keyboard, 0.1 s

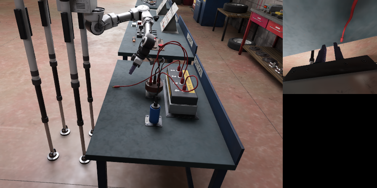R -30 617 1266, -45 89 4, -8 1 -100, 25. Base. Camera 1502, 3 53 85, 100 -6 0

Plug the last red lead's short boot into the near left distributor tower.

> a5 f8 s9 j2
